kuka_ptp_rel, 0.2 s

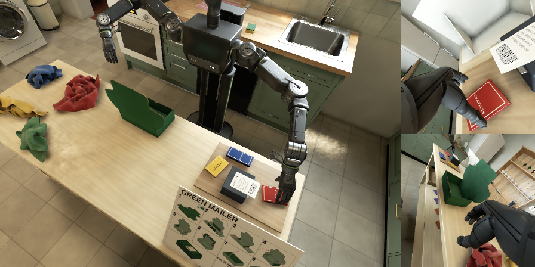R joints 64 119 -74 107 143 -60 -74, 312 -477 1002, 9 10 -99, 67 73 14, 35, tips 12 15 105, 18 63 105, 4 63 105, -11 63 102, -23 66 92. L joints 65 73 -70 63 79 -47 11, 551 604 896, 0 0 -100, -94 -34 0, 81, tips 13 11 103, 18 -88 105, 4 -90 105, -10 -90 102, -23 -85 87. Torso joints 690. Base. Camera 1031 438 1769, -53 -25 -81, -48 88 5

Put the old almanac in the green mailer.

R: PTP_REL {A1 0.03, A2 0.04, A3 -0.05, A4 -0.02, A5 0.04, A6 -0.02, A7 -0.07}
R: GRIP(35.4)
L: PTP_REL {A1 -2.67, A2 -1.24, A3 -0.29, A4 -1.68, A5 0.58, A6 3.15, A7 -0.34}
